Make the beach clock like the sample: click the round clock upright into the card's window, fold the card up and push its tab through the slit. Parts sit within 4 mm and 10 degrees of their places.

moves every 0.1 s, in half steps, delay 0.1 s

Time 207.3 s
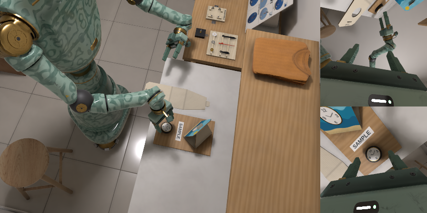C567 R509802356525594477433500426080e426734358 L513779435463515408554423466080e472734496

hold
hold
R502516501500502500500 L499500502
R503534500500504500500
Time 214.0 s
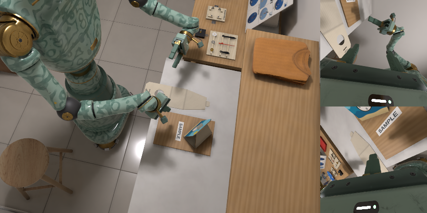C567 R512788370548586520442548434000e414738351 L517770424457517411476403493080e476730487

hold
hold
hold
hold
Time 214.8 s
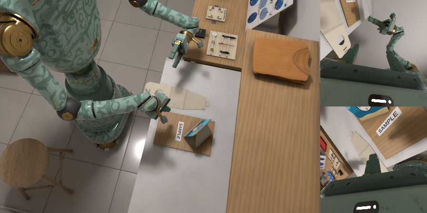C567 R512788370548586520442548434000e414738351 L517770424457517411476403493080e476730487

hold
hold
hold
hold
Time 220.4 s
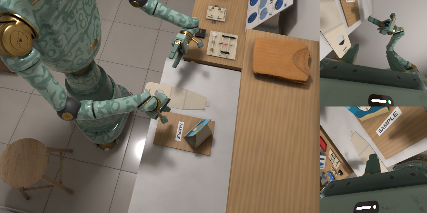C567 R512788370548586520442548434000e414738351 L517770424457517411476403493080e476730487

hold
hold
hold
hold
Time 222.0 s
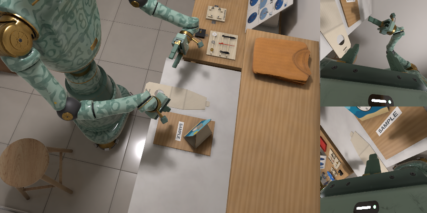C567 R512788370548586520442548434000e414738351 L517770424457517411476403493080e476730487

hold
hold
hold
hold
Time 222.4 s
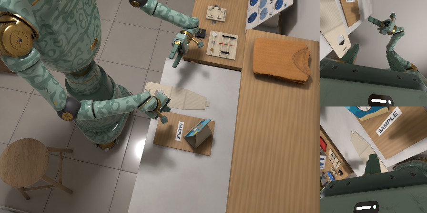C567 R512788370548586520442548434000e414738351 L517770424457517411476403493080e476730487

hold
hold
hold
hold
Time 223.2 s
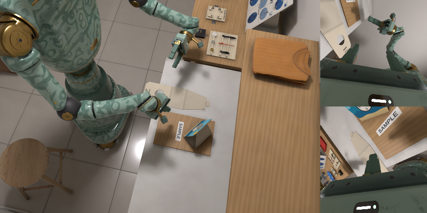C567 R512788370548586520442548434000e414738351 L517770424457517411476403493080e476730487

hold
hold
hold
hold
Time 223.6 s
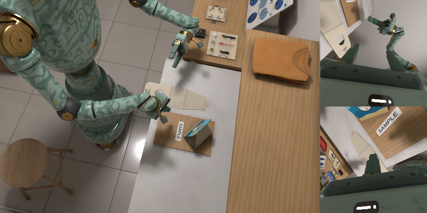C567 R512788370548586520442548434000e414738351 L517770424457517411476403493080e476730487

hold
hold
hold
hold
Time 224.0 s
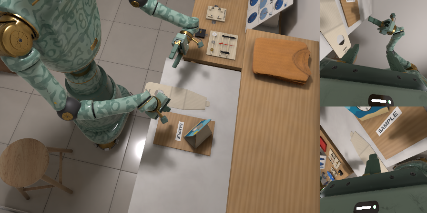C567 R512788370548586520442548434000e414738351 L517770424457517411476403493080e476730487

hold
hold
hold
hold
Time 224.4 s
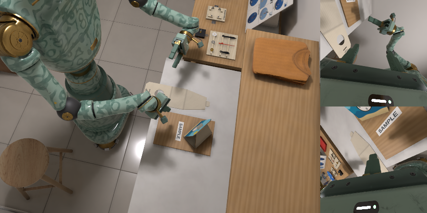C567 R512788370548586520442548434000e414738351 L517770424457517411476403493080e476730487

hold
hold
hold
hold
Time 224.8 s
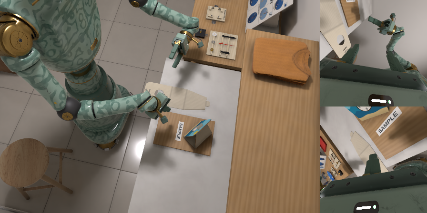C567 R512788370548586520442548434000e414738351 L517770424457517411476403493080e476730487

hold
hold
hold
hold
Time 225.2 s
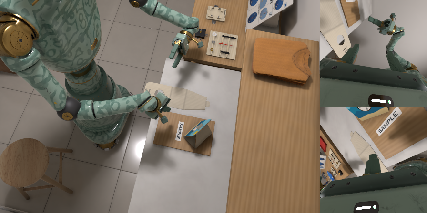C567 R512788370548586520442548434000e414738351 L517770424457517411476403493080e476730487

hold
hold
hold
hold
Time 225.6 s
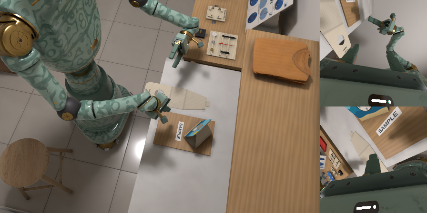C567 R512788370548586520442548434000e414738351 L517770424457517411476403493080e476730487

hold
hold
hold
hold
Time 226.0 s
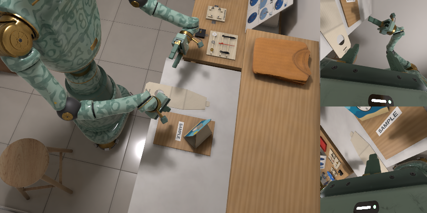C567 R512788370548586520442548434000e414738351 L517770424457517411476403493080e476730487

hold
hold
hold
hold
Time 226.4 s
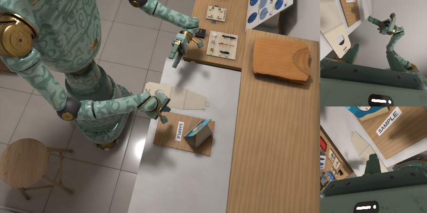C567 R512788370548586520442548434000e414738351 L517770424457517411476403493080e476730487

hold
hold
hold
R492500503491492498500 L503496500501498498500
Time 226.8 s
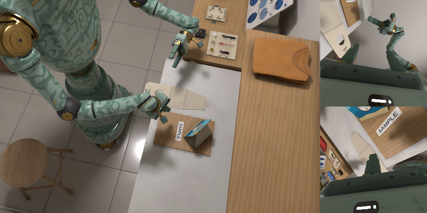C567 R512788370548586520442548434000e414738351 L517770424457517411476403493080e476730487

R486500507481486494500 L507492501504496498500
R479500508475482492500 L507492504506496500500
R478500510473480492500 L507492504506496500500
R478502510470476492500 L511490502506496500500
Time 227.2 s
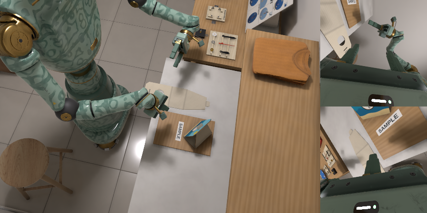C567 R509788372550586513452540422000e411739350 L518769424459520411476403489080e475731489

R478502510470476492500 L511490502506494500500
R476502509471478491500 L511490502506494500500
R476500509471478491500 L510490504506494500500
R478500510471478493500 L510490504507496498500
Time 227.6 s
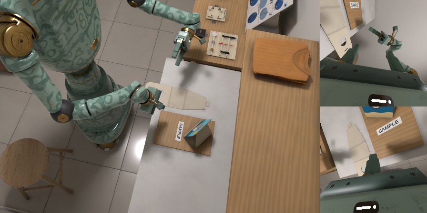C567 R504789374553585503468523408000e406740349 L521767425463524410476404484080e474732490

R478500510471478493500 L511490502507496498500
R478500510471478491500 L511490502504494498500
R479500511471478491500 L510490501504494498500
R479500511473478492500 L509490502506494500500
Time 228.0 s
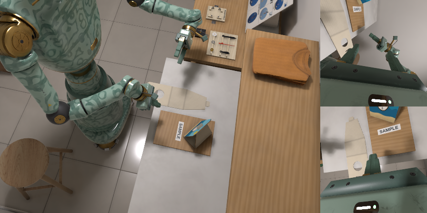C567 R500789376558581494485503401000e403741348 L523765425466528410476405479080e473733491

R478500510471478493500 L510490504506496500500
R478500510470478492500 L511492502506496500500
R479500511471478491500 L511490502506494500500
R479500511471478491500 L510490504506494500500
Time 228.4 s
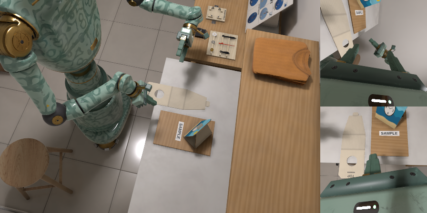C567 R496789378564576487501482402000e400741346 L526763425470532410476406474080e473733493

R479500511473476492530e483502495 L510490504507496498460
R479498511473476492500e483500493 L511490502507496498460
R478498510473476492500 L511490502506494500460
R479500508474474490500 L509490502506494500486
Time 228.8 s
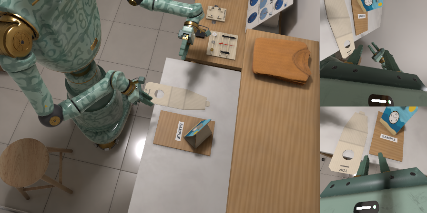C567 R492788380571568484516461409030e396741345 L528761426473537411477408469035e473733494

R479500508477474490500 L509492502504496498500
R481498507478472491500 L509490502504496498500
R481498507478472491500 L510490504506496500500
R479498508477472490500 L510492504506496500500
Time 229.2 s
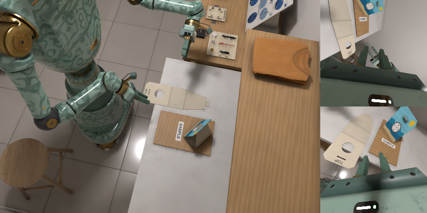C567 R487788382578561487531445423030e394738340 L530759427476540412477409465030e473733495

R479500508477472490500 L510490504506494500500
R479500508477470490500 L509490502507494498500
R479498508478470491500 L509490502507496498500
R479498508478472491500 L509490502504496498500
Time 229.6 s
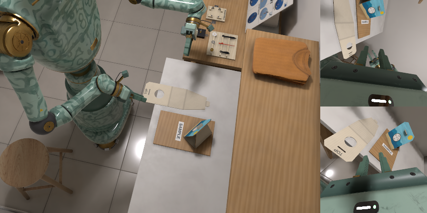C567 R483788384584554495541430442030e392735334 L532757427480545413478411459030e474732495

R479500508480472490500 L510490504504496498500
R478500510478472489500 L510492504506496500500
R478500510477472490500 L509490502506494500500
R478500510478470491500 L509490502506494500500
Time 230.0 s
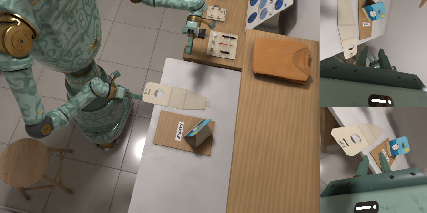C567 R478788386588548504546419463030e391732331 L534756428483548414479413455030e475732496

R479500508478470491500 L510490504506496500500
R478500510478472491500 L510490504504496498500
R476500509477472490500 L510490504504496498500
R476500509477472490500 L509490502507496498500
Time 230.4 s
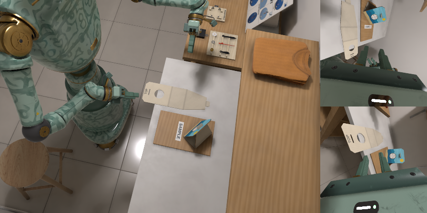C567 R474788388588545515546412488030e391728327 L536754428486551415480415452030e475731497

R478500510478472491500 L509490502507496498500
R481500510483476493500 L506494502504496498500
R486500507487482494500 L506494502503496500500
R492500503493490496500
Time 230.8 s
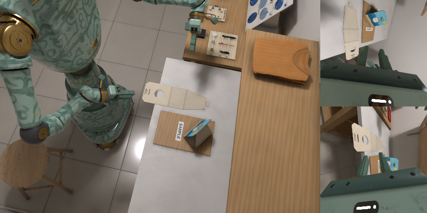C567 R470788390587542526541409510030e391726324 L538752429489555417480417448030e476730497

hold
hold
R500500500
R500510500e494512500 L500510500e505506512
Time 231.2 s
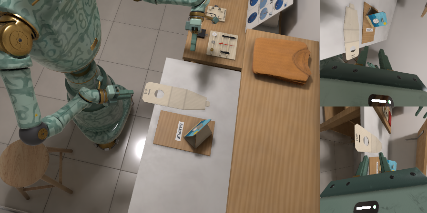C567 R469788390587542527540409513030e391725324 L539752429490555417481417447030e476730497

R499524502e489530504 L500526500e509516529
R499540502e486546504 L502542501e514526536
R500550500e488552505 L502550501e512532535
R500552500e490552505 L500550500e510536528
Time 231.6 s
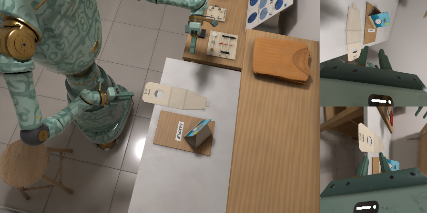C567 R469797391586542527540409513030e389734325 L539760429490556418481418447030e479735504

R500544500500500500500e493548502 L499542502e509536524
R498542499e493546499 L499542502e510534522
R501538498e493544499 L500538500e511532523
R500528500e493542496 L500528500e514528526
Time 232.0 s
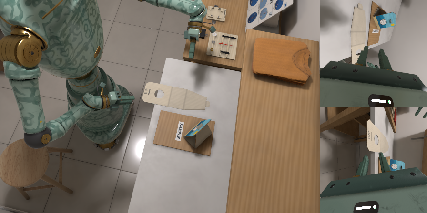C567 R469806390586542527540409513030e388744325 L539770429490556417481417447030e481742509

Re493528496 Le513514525
hold
R500498500
hold
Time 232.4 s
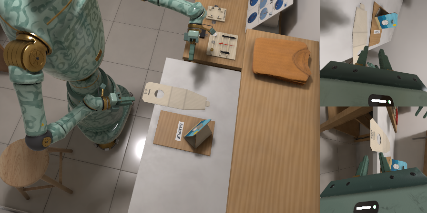C567 R469807390586542527540409513030e387747324 L539771429490555417481417447030e483744512

hold
R509508502504500490493
R517514505506502481500
R520520504508502475497
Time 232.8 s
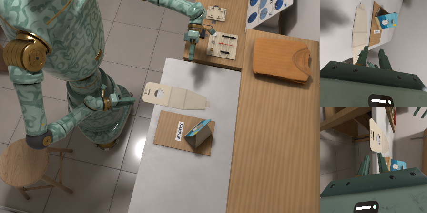C567 R471809391589536528534407511023e386750327 L539771429490555417481417447030e482744512

R523522504509500471500
R524524506509500468500
R525522508509500468500
R526518510510498474500
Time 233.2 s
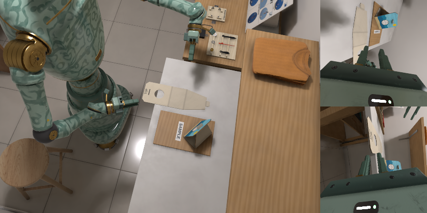C567 R476814392595513529512401504021e390757336 L539771429490555417481417447030e482744512

R529514509507498480500
R533510511503500487500
R536504513504500493500
R533502511
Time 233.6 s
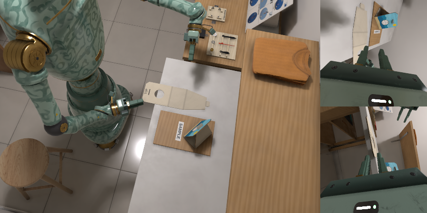C567 R483816394595501531501400500021e397761344 L539771429490555417481417447030e482744512

R525502508
R514500505
hold
hold
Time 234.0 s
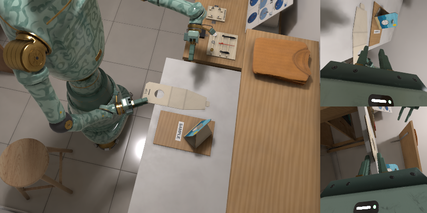C567 R487817395595501531501400500021e400761346 L539771429490555417481417447030e482744512

R500500500498502499493
hold
R500498500500500500495
hold
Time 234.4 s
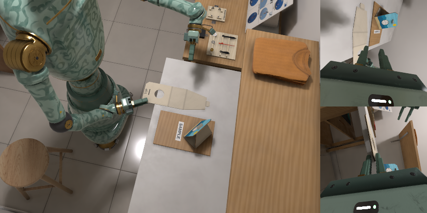C567 R487817395595501530501400501007e400762347 L539771429489555417481417447030e482744512

R498500499500500500497
hold
hold
hold
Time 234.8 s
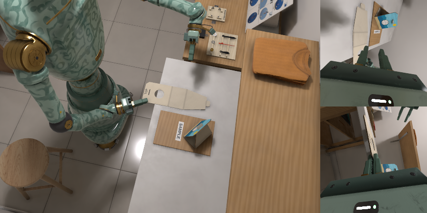C567 R487816395595500530500400501003e400762347 L539771429490555417481417447030e482744512

R497478500502500501497
R495452503
R484434510507498495500 L499498502501498498500
R471430517511494491504 L500498503
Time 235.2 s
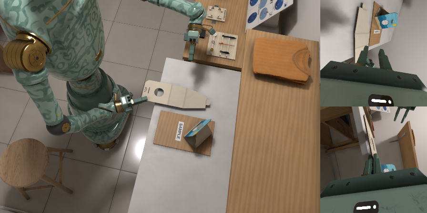C567 R485808396595499530500400498003e397759341 L539771429490556418481418447030e482744512

R462432525515494486500 L500498503501496498500
R456436528517492483500 L503500503501496498500
R461446527517494483500 L500500503503496500500
R470460519513494488500 L500498503
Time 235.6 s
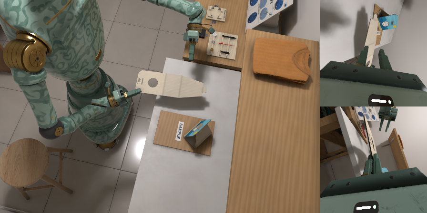C567 R478795402593486534490401487003e392758338 L539771429493557418482418445030e482744513

R482478511507496492500 L500498500501498498500
L500500500
R499498502501500498500
hold
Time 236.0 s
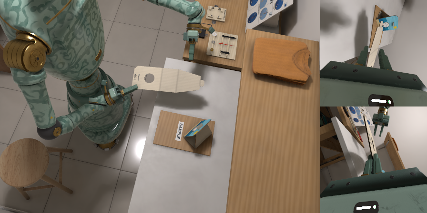C567 R475792403592482535487402484003e391758338 L539771429494557418482419444030e482745513

L500500500499500502493
L498506496490502502500
L496514489480502501500
L495520485473502503497
